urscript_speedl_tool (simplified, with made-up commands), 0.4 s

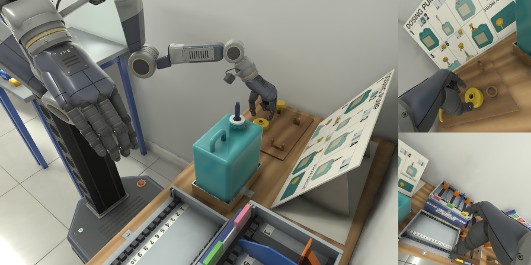R -162 296 358, 0 100 0, 74 0 -67, 96, tips 15 -12 123, 21 106 124, 4 106 125, -13 107 122, -28 104 102. L 181 628 799, 0 100 0, -89 0 47, 24, tips 15 -20 126, 15 -76 127, 6 -43 82, -10 -40 66, -22 -39 60. Base. Camera 694, -3 66 75, 100 5 0

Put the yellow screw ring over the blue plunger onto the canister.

right: speedl(in_tool([0.000, 0.000, 0.000, 0.00, 0.00, 0.00]), a=5)
right: rq_move(0)
right: set_thumb([0.000, 0.000, 0.000])
right: set_index([0.000, 0.000, 0.000])
right: set_middle([0.000, 0.000, 0.000])
right: set_ring([0.000, 0.000, 0.000])
right: set_little([0.000, 0.000, 0.000])
left: speedl(in_tool([0.000, 0.000, 0.000, 0.00, 0.00, 0.00]), a=5)
left: rq_move(0)
left: set_thumb([0.003, 0.057, -0.009])
left: set_index([0.020, -0.049, -0.010])
left: set_middle([0.002, -0.147, 0.077])
left: set_ring([0.000, 0.000, 0.000])
left: set_little([0.000, 0.000, 0.000])
set_base([0.000, 0.000, 0.000])
